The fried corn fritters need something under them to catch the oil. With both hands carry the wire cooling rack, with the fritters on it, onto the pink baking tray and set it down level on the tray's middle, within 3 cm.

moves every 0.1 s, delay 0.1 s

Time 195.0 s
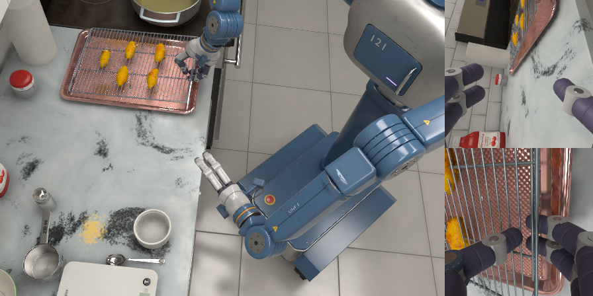C562 R497756449461592507591539489002t500495639i512514646m488514646e529642502 L514740363446520582529596495066t500542645i512459646m488459646e598669348

hold
hold
hold
R503502508500499495500
R502505507500498493500
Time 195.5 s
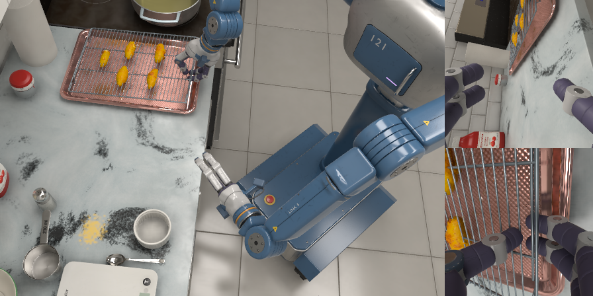C562 R497757449462592506592539489003t500495639i512515646m488514646e529642502 L514740363446520582529596495066t500542645i512459646m488459646e598670348

R501508506500498491500
R501510505500497489500
R501512504500497488500t500513495i500473485m500475487
R502511504500497488500
R503509505500497489500t500511497i500470484m500473486
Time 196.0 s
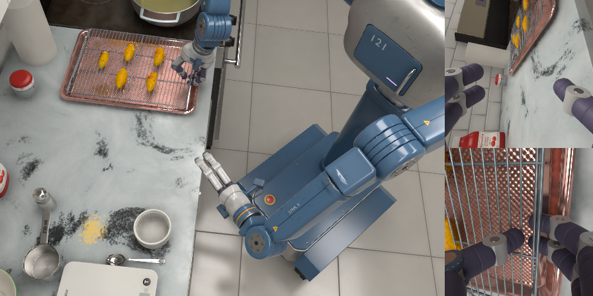C562 R496761448472596505596529492003t500497637i512518647m488516647e528642499 L514740363446520582529596495066t500542645i512459646m488459646e598669348

R503507505500497492500
Rt500509499i500468482m500471484
R503502507501497496500i500471484
hold
Rt500508500
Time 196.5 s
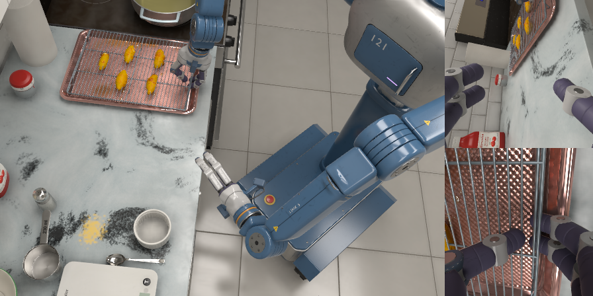C562 R497763447478598504597522492004t500497636i512518647m488517647e527641495 L514740363446520582529596495066t500542645i512459646m488459646e598670348

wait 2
R502502508t500507501i500470483m500470483
R501502508t500506501i500472486m500473486
Rt500503501i500485494m500485494
Rt500499500i500501500m500499500
R504500508m500501500
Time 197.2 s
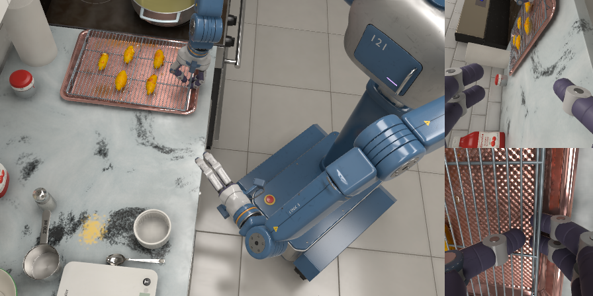C562 R496763447478598503597522493004t500497636i512519648m488518648e526641495 L514740363446520582529596495066t500542645i512459646m488459646e598670348

R507499508
R509497508501500498500
R510495507501500500500t500499501
R510491507501500501500m500499499
R509486507501500502500t500498502i500499499m500499499
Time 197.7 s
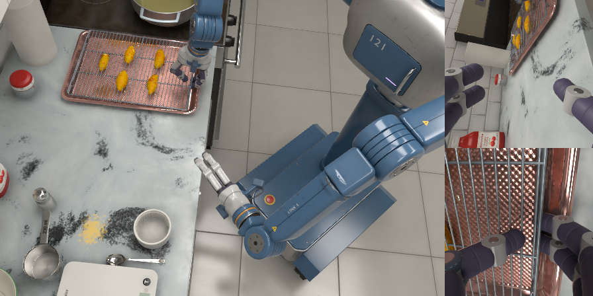C562 R498763447479598503598521495007t500497635i512521648m488520648e527641498 L513740363446520582529596495066t500542645i512459646m488459646e598669348

R508481506501500503500t500479507i500512498m500514498
R508479506502500503500t500461509i500521498m500523498
R509475503502500503500t500455507
R512471500501500503500t500461502i500509500m500509500
R513469498501501503500t500488500i500501500m500501500
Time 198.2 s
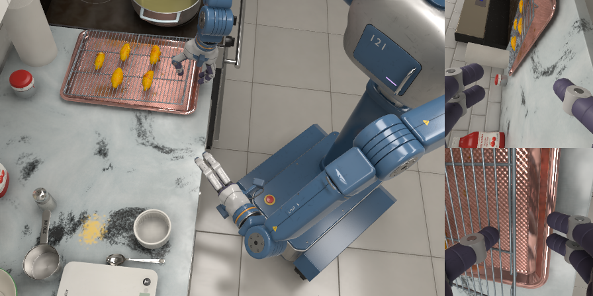C562 R501752446473596505596527495064t500458645i512539646m488539646e532637503 L514740363446520582529595495066t500542645i512459646m488459646e598670348

R513469498501501503500t500507500m500498500
R512474498501500502500t500513501m500498500
R509480500501500502500t500510501i500499500
R506488503
hold
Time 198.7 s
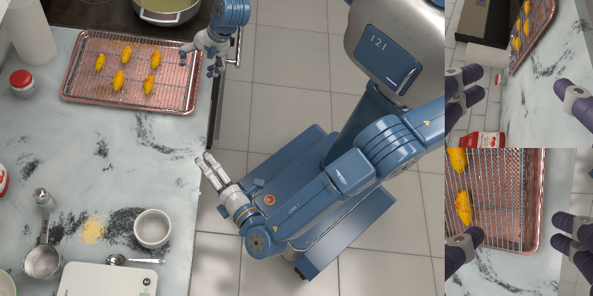C562 R505739442468595506595532495061t500460646i512538646m488538646e538625498 L514740363446520582529596495066t500542645i512459646m488459646e598670348

hold
R502500507
hold
hold
hold
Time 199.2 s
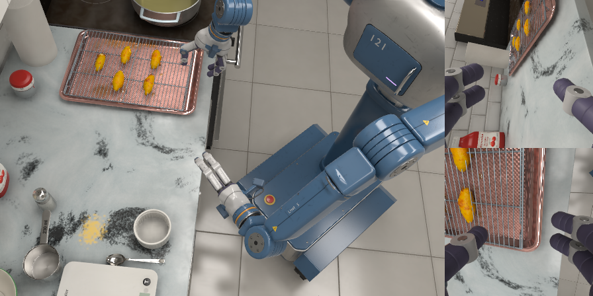C562 R505739442468595506595532495060t500461646i512538646m488538646e538625497 L514740363446520582529596495066t500542645i512459646m488459646e598670348

hold
hold
hold
hold
hold
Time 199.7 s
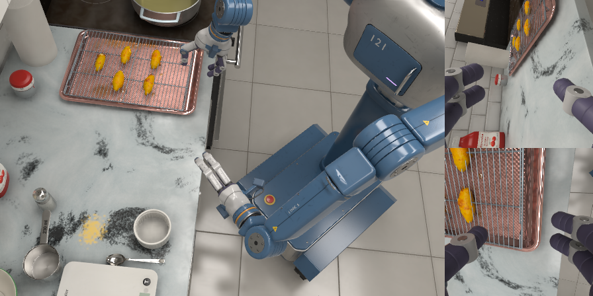C562 R505739442468595506595532495060t500461646i512538646m488538646e538625497 L514740363446520582529596495066t500542645i512459646m488459646e598670348

hold
hold
hold
hold
hold
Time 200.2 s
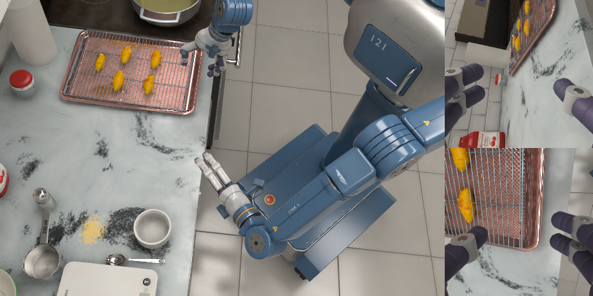C562 R505739442468595506595532495060t500461646i512538646m488538646e538625497 L514740363446520582529596495066t500542645i512459646m488459646e598670348

done
